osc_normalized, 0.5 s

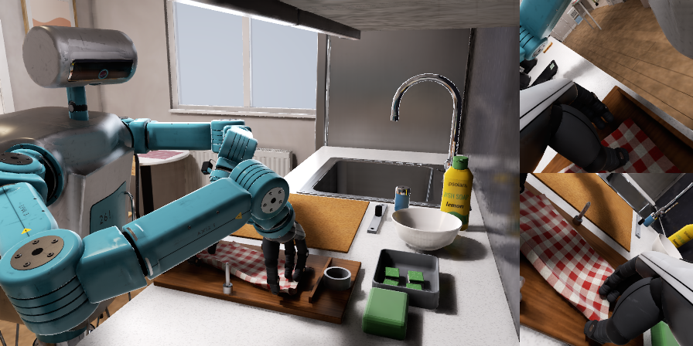R 551 -226 951, 0 1 -100, 47 88 0, 40, tips 15 20 125, 21 74 126, 4 74 126. L 388 -126 949, -1 0 -100, 48 88 -1, 40, tips 15 -19 124, 21 -74 126, 4 -74 125. Base. Camera 558 -902 1322, -7 96 -26, 100 7 -1

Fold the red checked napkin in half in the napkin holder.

[-0.001, -0.001, -0.060, 0.000, 0.000, 0.000, 0.17, 0.000, 0.000, 0.000, 0.000, 0.000, 0.000, 0.000, 0.000, 0.000, 0.000, -0.001, -0.060, 0.000, 0.000, 0.000, 0.16, 0.000, 0.000, 0.000, 0.000, 0.000, 0.000, 0.000, 0.000, 0.000, 0.000, 0.000, 0.000]
